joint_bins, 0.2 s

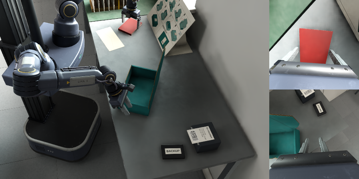R joints 48 46 63 104 -86 54 49, 554 -257 941, 45 0 -89, 1 -100 0, 34. L joints 42 40 -14 93 -7 32 29, 337 544 779, -1 0 -100, 96 -27 -1, 110. Torso joints 524. Base. Camera 747 -1005 2037, -14 62 -78, 96 27 4

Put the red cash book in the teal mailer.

128 128 128 128 128 128 128 79 129 132 128 127 129 125 127 255 128 128 128 128
